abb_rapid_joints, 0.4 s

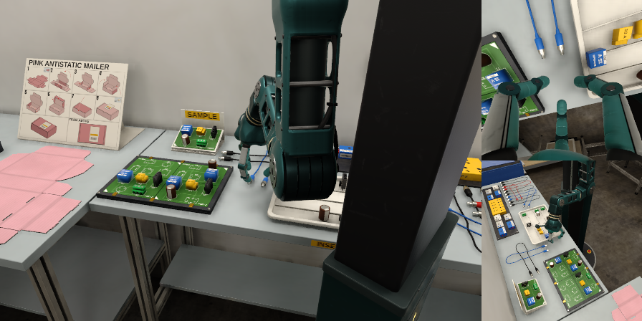R joints 41 -19 125 16 -69 156, 282 -143 81, 0 0 -100, -95 31 0, 47, tips 0 -32 152, 28 16 152, -28 16 153. Torso joints 836. Base. Camera -211 431 534, 60 -64 -49, -73 -68 -1
MoveAbsJ [41.5,-19.4,124.8,15.6,-68.6,155.8], vmax, fine, tool0;
g_MoveTo 47.3;
Set_thumb [0.0,-32.1,152.5];
Set_index [27.7,16.0,152.4];
Set_middle [-27.6,15.9,152.6];
Set_torso [835.5];
Set_base [0.0,0.0,0.0];

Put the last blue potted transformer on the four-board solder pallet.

MoveAbsJ [61.4,-20.1,121.6,20.5,-66.7,148.2], vmax, fine, tool0;
g_MoveTo 47.5;
Set_thumb [0.0,-32.0,152.4];
Set_middle [-27.9,15.8,152.6];
Set_base [-0.1,0.1,0.0];
